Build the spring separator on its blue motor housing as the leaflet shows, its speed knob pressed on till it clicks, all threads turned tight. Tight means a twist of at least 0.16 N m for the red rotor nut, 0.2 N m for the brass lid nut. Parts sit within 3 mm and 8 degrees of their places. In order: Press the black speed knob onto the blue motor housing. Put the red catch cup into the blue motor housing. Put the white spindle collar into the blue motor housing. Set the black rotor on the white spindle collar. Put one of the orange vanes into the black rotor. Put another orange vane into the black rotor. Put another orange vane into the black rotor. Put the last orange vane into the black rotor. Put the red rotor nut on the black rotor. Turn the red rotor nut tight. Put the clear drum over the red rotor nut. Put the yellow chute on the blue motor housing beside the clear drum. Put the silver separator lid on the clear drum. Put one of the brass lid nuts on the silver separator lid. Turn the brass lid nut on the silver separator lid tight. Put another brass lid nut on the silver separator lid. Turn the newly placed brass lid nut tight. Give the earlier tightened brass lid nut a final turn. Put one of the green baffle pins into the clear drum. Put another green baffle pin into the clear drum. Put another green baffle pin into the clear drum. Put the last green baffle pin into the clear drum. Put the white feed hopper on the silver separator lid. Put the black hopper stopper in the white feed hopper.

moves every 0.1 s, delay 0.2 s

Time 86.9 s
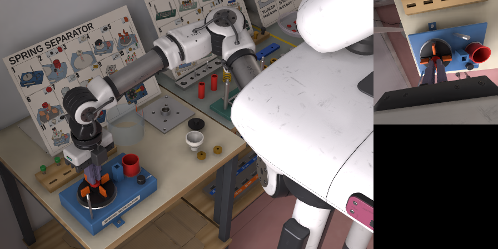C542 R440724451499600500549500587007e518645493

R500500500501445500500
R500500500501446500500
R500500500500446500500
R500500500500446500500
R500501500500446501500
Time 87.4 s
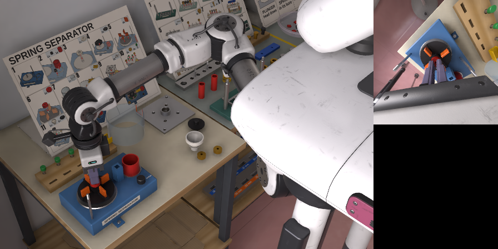C542 R440724451500600500452500588007e518650494

R500501500500446501500e501511502
R500500500500446500500
R500500500500446500500
R500500500500446500500
R500500500501446500500
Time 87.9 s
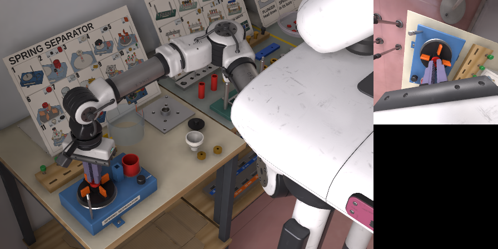C542 R440724451500600499400500507007e519654495

R500500501501445500500
R500500500500445500500
R500500500500446500500
R500500500500446501500
R500500500500446501500
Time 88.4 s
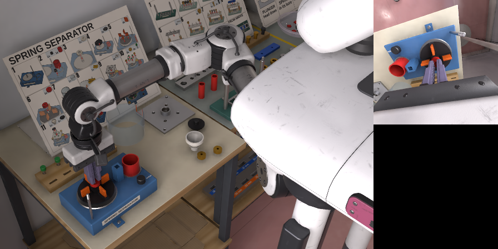C542 R440724451500600500441500419007e519657495

R500500500500446500500
R500501500501450500500
R500506500501468500500
R501509500500492500500
R500507500500521500500
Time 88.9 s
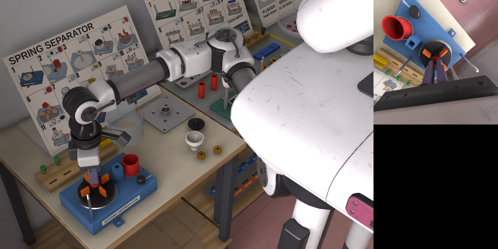C542 R440725451500600500524500403007e519659496

R500507500499543499500
R500507500499553499500e499504500
R500507500500556500500
R500507500500556500500
R500507500499556500500
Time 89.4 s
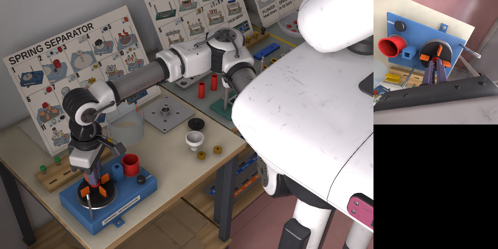C542 R440725451500600500456500410007e518659496

R500507500499556500500
R501507500499556500500
R501507500499556500500
R500507500499556500500
R500507500499556499500
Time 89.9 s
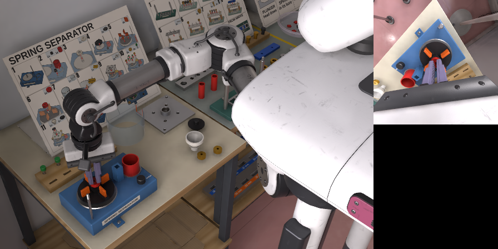C542 R440725451499600500400499490007e518657495

R501507500499556499500
R501507500499556500500
R501507500500556500500
R501507500500557499500
R501507500499557499500
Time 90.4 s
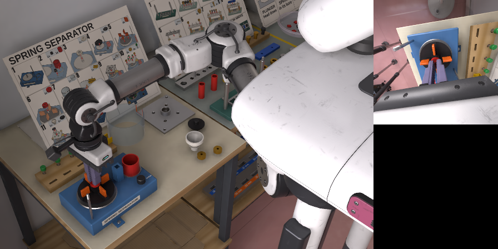C542 R440725451499600500439500579007e518654495

R501507500499556500500
R501507500499556500500e501500500
R500507499499556499500
R500507499499556499500
R501507500500556499500
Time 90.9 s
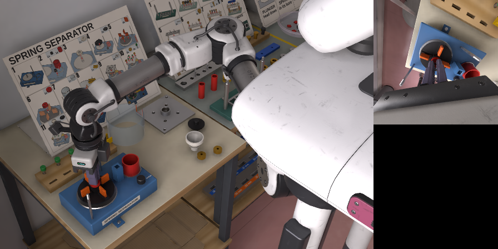C542 R440725451500600500536500593007e518651494

R501506500500556500500
R500506499499556500500
R500506499499556500500
R500506499499556500500
R500506499499556500500
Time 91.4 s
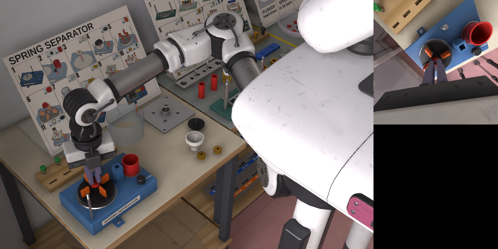C542 R440725451500600500598500518007e518646493

R500506499499556500500e498496498
R500506499499552500500
R500506499499533500500
R500506499499513500500
hold
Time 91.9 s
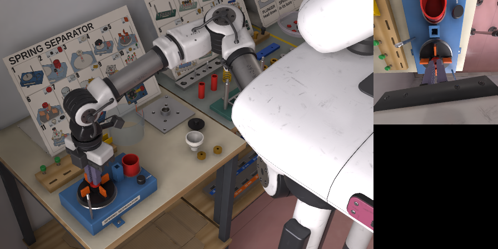C542 R440725451500600500577500436007e517642492

hold
R500502499
R500498499500497500500
R500497499500478500500
R500498500500457500500
R500500501500447500500
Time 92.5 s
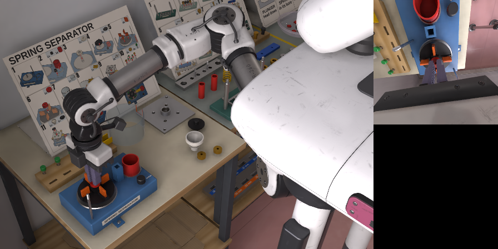C542 R440725451500600500579500439007e517642492

R500500500500446501500
R500500500500446501500
R500500500500445500500
R500501500501445500500
R500501500501445501500
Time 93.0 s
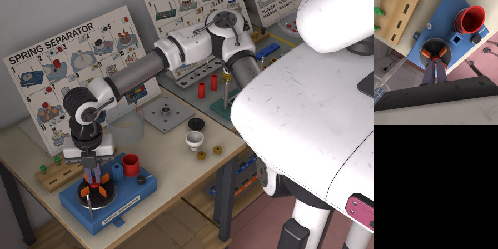C542 R440724451500600499595501531007e518647494

R500500500500445501500e502511503
R500500500500445500500
R500500500501445500500
R500500500501445500500
R500500500500445500500
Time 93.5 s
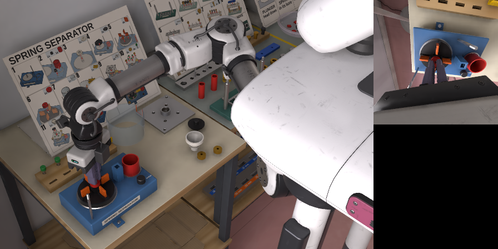C542 R440724451500600500533500594007e519651495

R500500500500445500500
R500500500500445500500
R500501500500445500500
R500501500500445501500
R500500500500445501500
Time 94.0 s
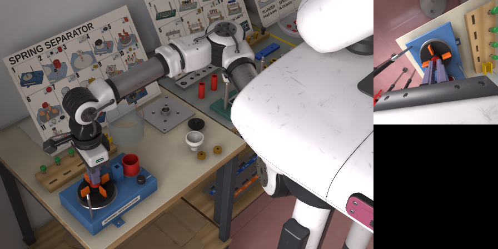C542 R440724451500600500429500570007e518655495

R500500500500446500500
R500500500501446500500
R500500500500445500500
R500500500500445500500e500509501
R500500501500445500500
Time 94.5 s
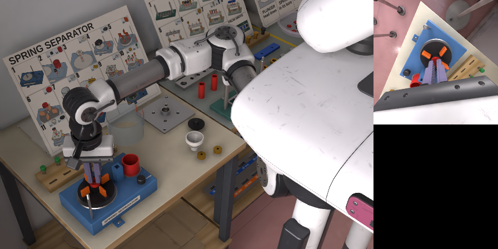C542 R440724451500600500403500477007e519657495

R500501500500445501500
R500500500501445501500
R500500500501445500500
R500500500500445500500
R500501500500449500500
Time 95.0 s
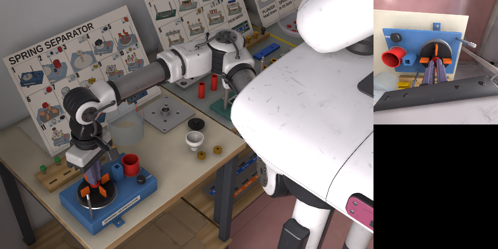C542 R440724451499600500469500405007e519660496

R500505500500468500500
R500508500500492500500
R500507500500521500500
R500507500500543500500
R500507500500553499500
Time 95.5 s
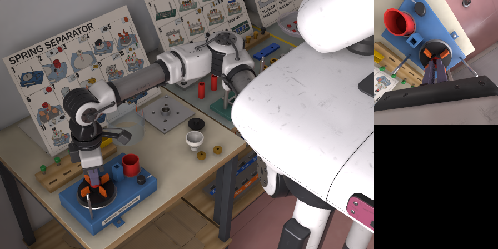C542 R440725451500600500526500403007e519662496

R500507500499556499500e499505500
R500507500499556500500e502503501
R500507500499556500500e501500500
R500507500499556500500e501500500
R500507500499556500500e502502501
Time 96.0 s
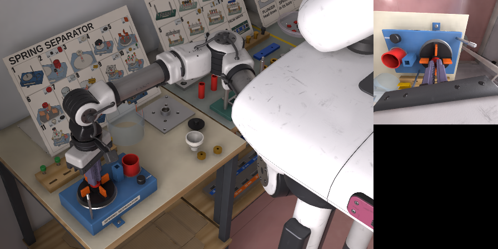C542 R440725451499600500433500426007e518660496

R501507500499556500500
R501507500499556499500
R501507500499556499500
R501507500499556499500
R501507500500556500500
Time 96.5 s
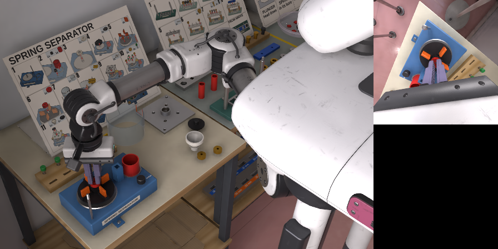C542 R440725451500600500402500518007e518659496

R501507500500556500500
R501507500499556499500e500501500
R501507500499556499500e499503500
R501507500499556499500
R501507500499556500500
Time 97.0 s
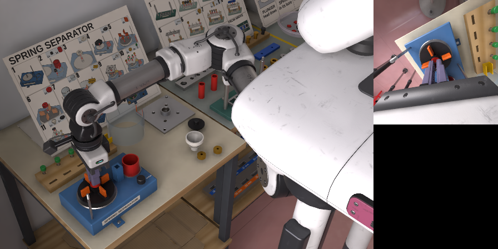C542 R440725451500600500455500589007e518657495

R501507500500556500500
R501507500500556499500
R501507500499556499500
R501507499499556500500
R501507499499556500500
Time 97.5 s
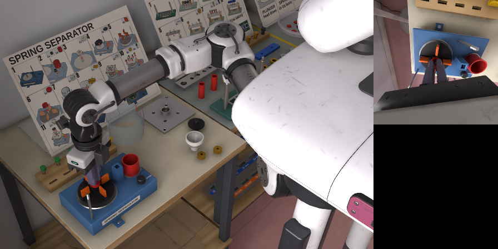C542 R440725451500600500560500580007e518654495

R501507499499556499500
R501507499499556499500
R500506499499556500500e501498500
R500506499499556500500
R500506499499552499500
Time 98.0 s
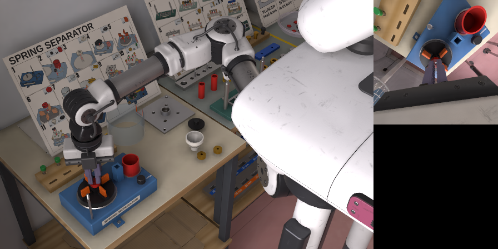C542 R440725451500600500600500491007e518651494

R500506499499533499500
R500506499500513500500
hold
hold
R500502499499501500500
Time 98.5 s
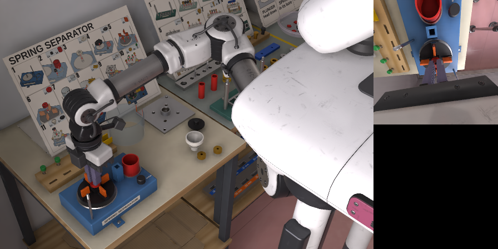C542 R440725451500600501577500436007e518649494

R500498499499497500500
R500497499500478500500
R500498500500458501500
R500500500500448501500
R500500500500445500500e502510503
